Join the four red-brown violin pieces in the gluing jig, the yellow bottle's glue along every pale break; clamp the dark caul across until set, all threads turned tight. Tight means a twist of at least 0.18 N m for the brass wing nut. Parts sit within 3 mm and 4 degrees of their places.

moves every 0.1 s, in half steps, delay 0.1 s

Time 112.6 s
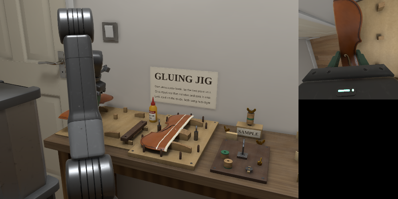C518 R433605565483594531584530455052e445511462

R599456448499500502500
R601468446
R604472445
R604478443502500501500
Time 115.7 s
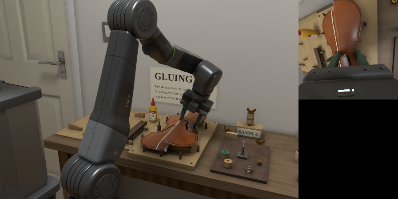C518 R535610511478592533582536456052e486507443

hold
hold
R499508498
R501516498501498498500
R501520498
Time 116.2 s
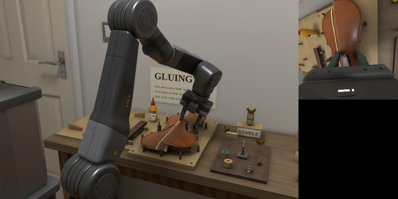C518 R536612511478592533583536457052e486507444

R499518498
R499514498
R499512498
hold
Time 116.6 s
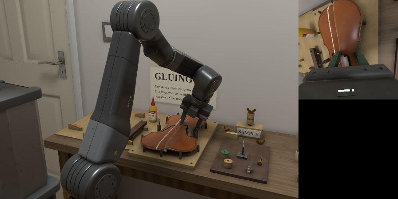C518 R536615511478592533583536457052e487508445

R498502499500500500510
R498498499500500500506
hold
hold
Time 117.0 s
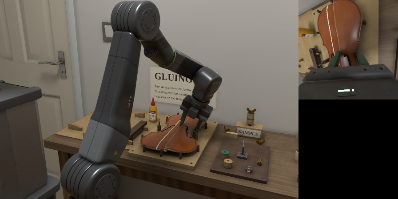C518 R536616511478592533583536457058e488508445

hold
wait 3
R508482494
R515466490500498500486
R518458489501494496500
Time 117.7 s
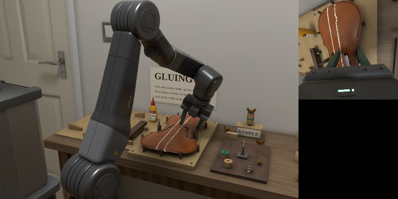C518 R537613510478592533583536457058e487508444

R515458490502484492500
R500462492503464484500
R483470493503446474500
R465476498503432468500
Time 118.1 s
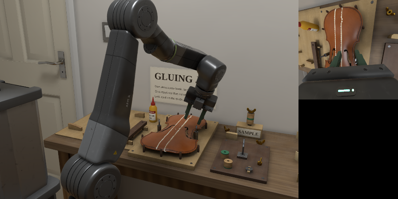C518 R539606508480593530592529474044e486506442

R454480501502424465500
R444486505502420465500
R440490505503420468500
R440492505503420468500
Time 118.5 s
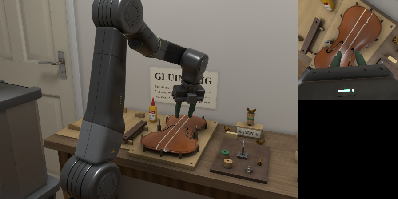C518 R529602509489597523595504530044e477503438

R440496505503418468500
R438498507501418469500
R435498508500418471500
R435500508500418471500
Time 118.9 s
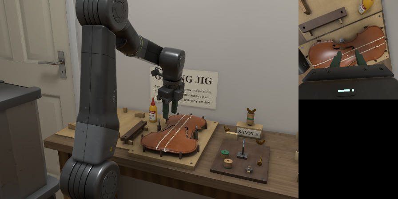C518 R516602511499598520560484578044e468501434

R437502509500420471500
R436504511500420471500
R436506511500418473500
R438510511500418473500
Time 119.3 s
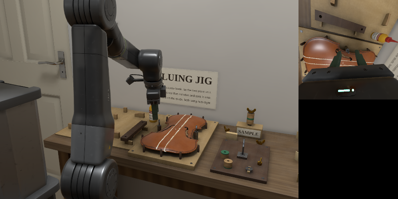C518 R502602513508597522500478598044e462500429

R441512510500418473500
R441514510498418472500
R445518511498420472500
R454522509499428475500
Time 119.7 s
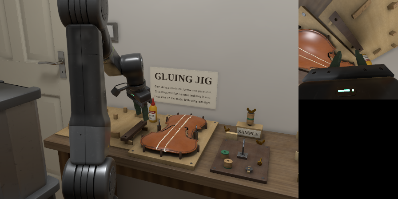C518 R488606516514595528434488574044e458499426

R465524506500438477500
R476528503499452483500
R487530502499466489500
R496528501500482494500
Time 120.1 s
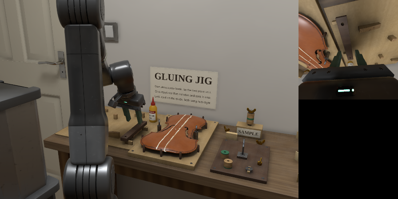C518 R482611517515594532412499547044e457499427

R501522498501494498500
R501512498
hold
R500500500
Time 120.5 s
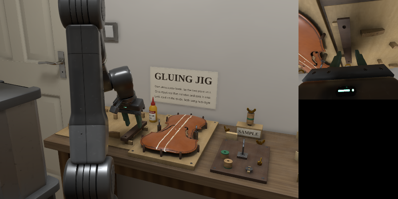C518 R482615517515593533409500542044e457500431

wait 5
R502500499
hold
hold
hold
R501482498
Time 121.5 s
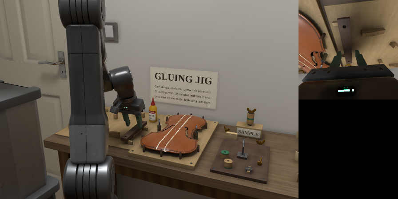C518 R482615517515593533409500542044e457500431

R501466498
R501458498
R502462499
R503476497499500502500
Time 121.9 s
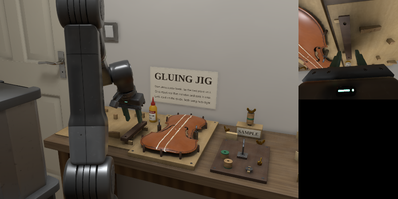C518 R482608517515593533409500542044e457499427

hold
R501514496
R501532498498500499500
R501534498
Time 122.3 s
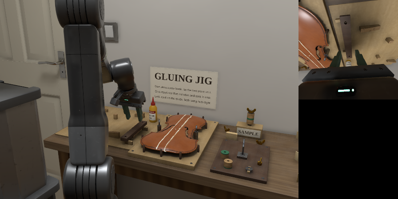C518 R483608517515594532409499543044e457499425

R500522500
R501510498
hold
hold
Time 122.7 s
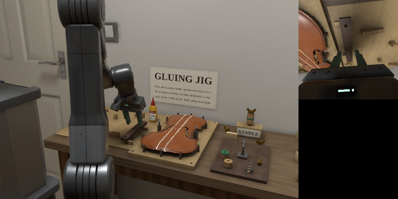C518 R483613517515594532409500542044e457499429

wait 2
R501510498
R499522498
R498528499499500502500
R498526499
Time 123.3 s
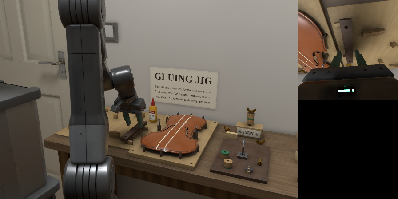C518 R483615516515594532409500543044e457500430

R501522498
R501514498
R500506500
hold
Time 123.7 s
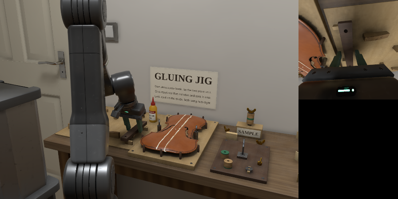C518 R482620516514594531409499542044e457500434

hold
R501500498500500500476
hold
hold
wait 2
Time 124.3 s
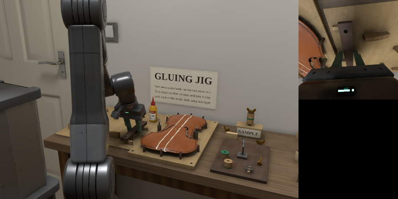C518 R482620516514594531409499542028e457501435

R500498500
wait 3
R501482498
R502462499500504500500
R512444495500516500500
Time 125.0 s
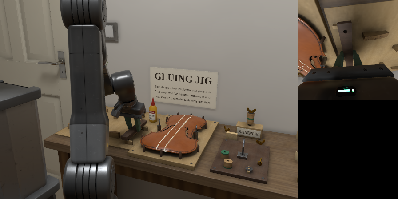C518 R483616517514594531410499544027e457500432

R523438492500534500500
R542440485500552500500
R556450479498562499500
R566460474498568499500
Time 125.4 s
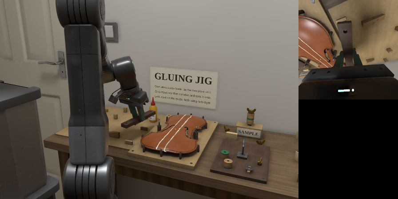C518 R489605514522594526426499567027e457499426

R570466475501570498500
R572472473501570498500
R571480473498568499500
R569486472498568499500
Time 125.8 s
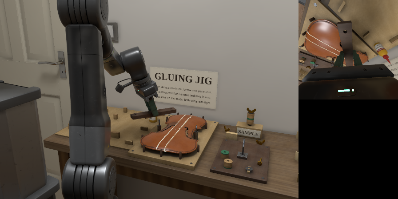C518 R504599509532594511468499595027e459499425

R566492474498568499500
R562500474500566500500
R555508476501562498500
R541518483499552498500
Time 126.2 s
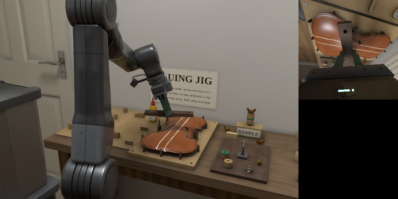C518 R517598503533594495517500598027e462500432

R525526486498540499500
R513526491500526500500
R503520497
R499510498500502500500
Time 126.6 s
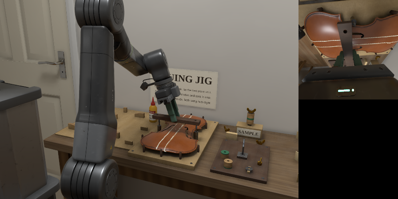C518 R523603501531594486542500591027e466502440

hold
hold
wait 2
R501500502500500500490
R502500507
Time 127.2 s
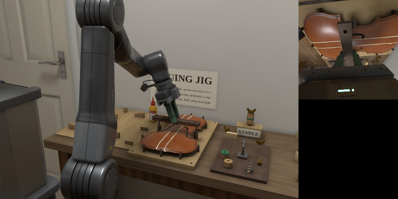C518 R522604501531594485542500591027e466502440

R504502509
R504500509
R506500508
R506500508
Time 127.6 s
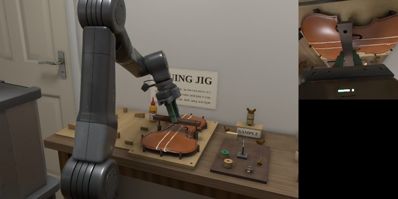C518 R523604503531594485542500591027e467503442

R504502509502502501500
R504502509
R504500509
R504500507
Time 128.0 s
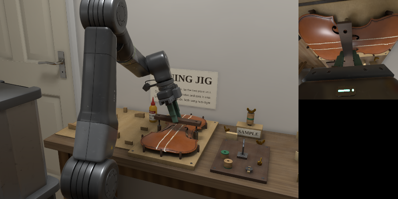C518 R524605505530594486543500590027e468504444

R501502502
R501506498
R499508498
R499510498
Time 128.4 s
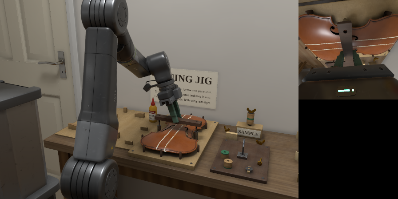C518 R525606506530594486543500590027e468504445

R498510499
R500510500
R501510498
R501510498
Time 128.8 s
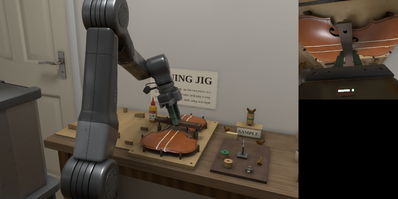C518 R525609506530594486543500590027e469505447

R499510498
R499510498
R499510498
R500510500
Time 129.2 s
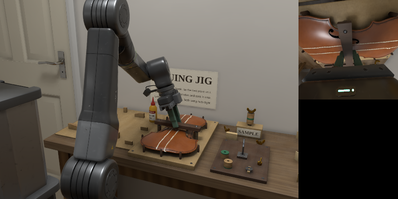C518 R525611506530594486543500590027e469505447

R500508500
R499504498
hold
R499500498500500500500
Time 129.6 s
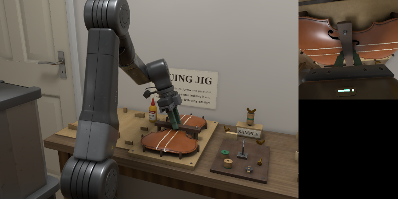C518 R525612506531594486543500590027e469505448

R500500500
R500500500500500500513
hold
hold
hold
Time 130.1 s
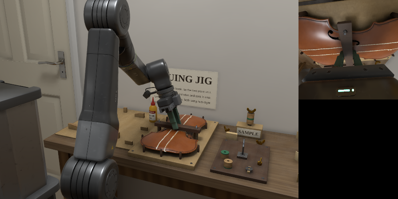C518 R525612506531594485543500590027e469505449

hold
hold
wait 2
R499480498
R501460498500502500505
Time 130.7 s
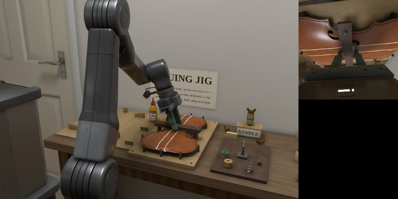C518 R525612506531594485543500590040e469505449

R509448496503508503500
R524448495505516504500
R560458488509530505500
R592474485510540507500
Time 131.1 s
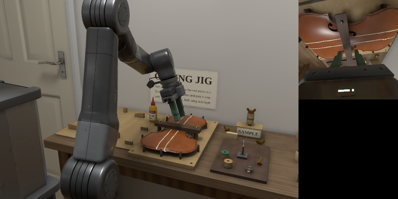C518 R528602505528595486551498586045e469504444

R613490483512544508500
R620498483512544508500
R622504482512544508500
R622510482510544507500
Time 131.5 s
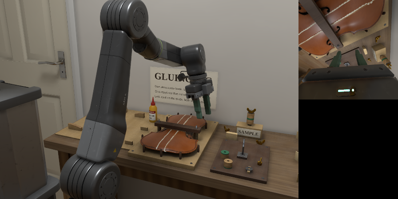C518 R553600502517598487576495565045e480507448

R622516482511542505500
R620520481513542506500
R618524482512544508500
R615528484512542508500
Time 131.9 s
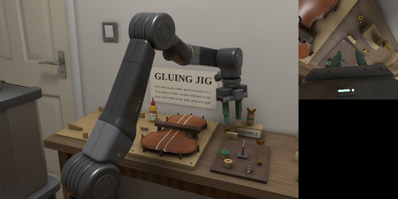C518 R579604498508599492593496537045e498516454

R604534487511540505500
R589538489509536505500
R560542493507530504500
R535544496508522502500
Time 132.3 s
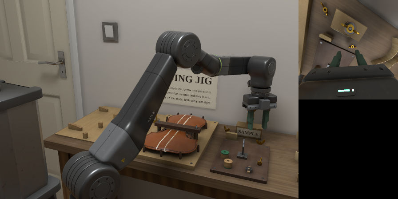C518 R602613495500600498600500507045e520531457

R513536498504512499500
R501526498
R496512501
hold
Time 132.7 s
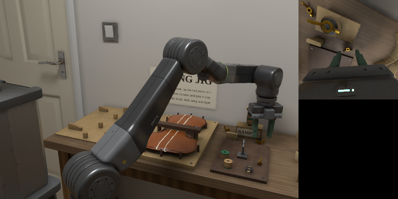C518 R604619495500600500600500501045e522534457

hold
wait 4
R496496501
hold
hold
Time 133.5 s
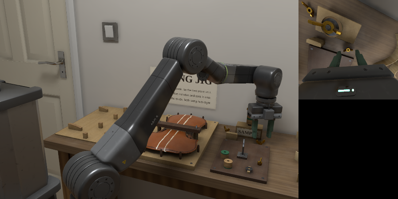C518 R603619495500600500600500502045e522533458

hold
R496514501500498500500
R495528503500496500500
R497532503
R498524499
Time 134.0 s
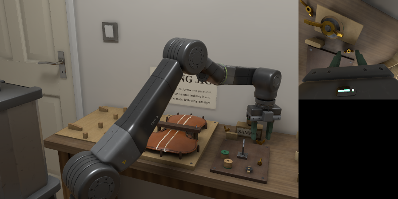C518 R603622495500600500600500503045e523534458

hold
R498500499
hold
R498498499500500500481
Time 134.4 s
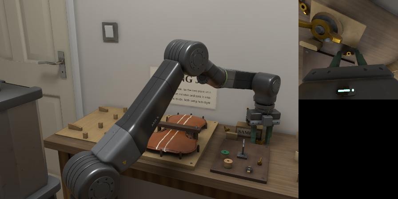C518 R603626495500600500600500503045e523535459

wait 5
R498498499500500500492
hold
hold
R498480499
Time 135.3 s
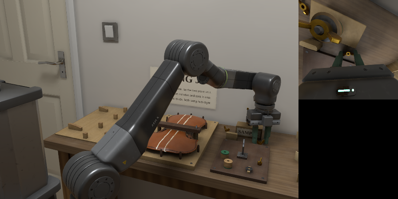C518 R603626495500600500600500503034e524535459

R496458499500498500500
R490432499500486500500
R479418500500470500500
R456406502500446500500
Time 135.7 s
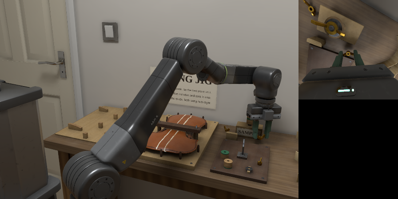C518 R602618495500600500600500507034e522533458

R431406501500428500500
R412418501500416500500
R403436503500410500500
R398454501500408500500
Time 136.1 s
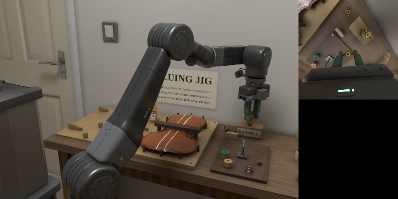C518 R590599496500600500584500554034e509521453

R395466503500408500500
R393476502499408502500
R395484503499408502500
R398494501500410500500
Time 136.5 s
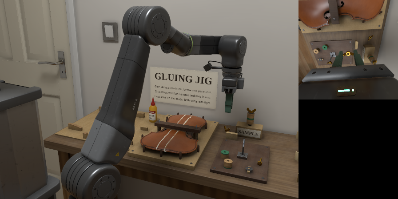C518 R565591497500600500523500597034e489508445

R404504501500412500500
R418512501500420500500
R433520501499430502500
R454528499499444502500
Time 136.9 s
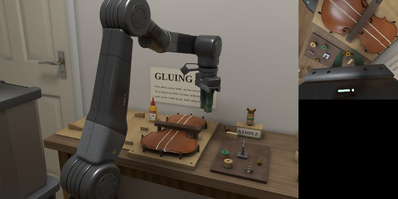C518 R546593497500600500462500593034e479504440

R473534498502460501500
R488530499502478501500
R496522501
R498512499
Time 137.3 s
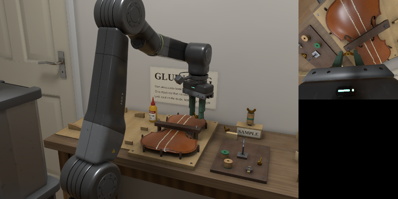C518 R541599497500600500440500580034e478504440

hold
hold
hold
hold
hold
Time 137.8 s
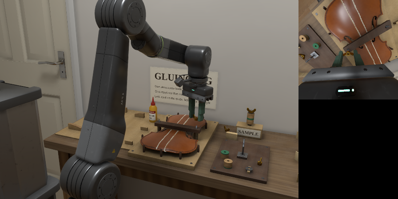C518 R541600497500600500440500580034e478504440

hold
R501500498
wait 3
R502510501
R503522503
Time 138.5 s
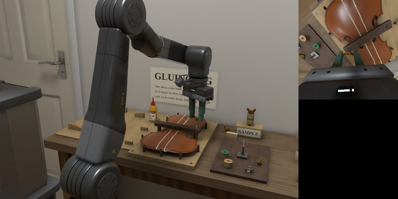C518 R541601497500600500440500580034e478504440

R502526501
R500520500
R498514499
R498512499
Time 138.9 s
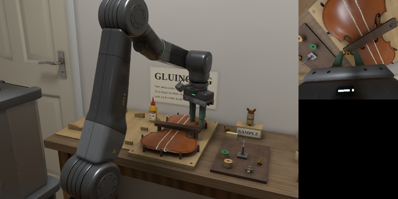C518 R542605498500600500440500580034e480505442

R499510498
R501510498
R500504500
hold
